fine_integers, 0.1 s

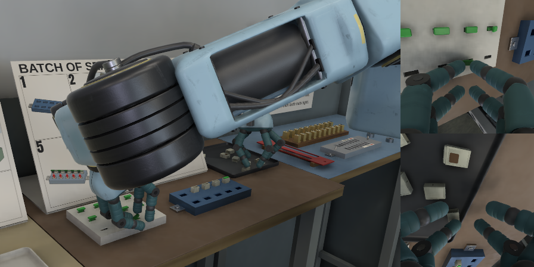R 386 -274 27, -19 19 -96, -98 -9 17, 37, tips 19 -26 111, 19 27 111, -19 17 131, -19 -16 131. L 426 159 35, -14 -48 -87, -25 -83 50, 5, tips 19 11 131, 19 -10 131, -19 -11 131, -19 10 131. Base. Camera 2 727 394, 46 -84 -27, -86 -50 8
38589,-27432,2738,-22665,21150,4245,3687,1857,-2647,11078,1857,2660,11090,-1857,1682,13123,-1857,-1616,13094,42643,15930,3467,25933,-3815,-1016,465,1854,1072,13132,1857,-1013,13121,-1857,-1062,13095,-1857,1013,13088,0,0,0

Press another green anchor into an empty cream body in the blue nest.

38582,-27448,2689,-22670,21162,4247,3646,1857,-2616,11060,1857,2607,11021,-1857,1709,13131,-1857,-1732,13105,42653,15919,3459,25934,-3812,-1024,500,1854,1019,13085,1857,-1036,13044,-1857,-1086,13105,-1857,1039,13098,0,-3,-1
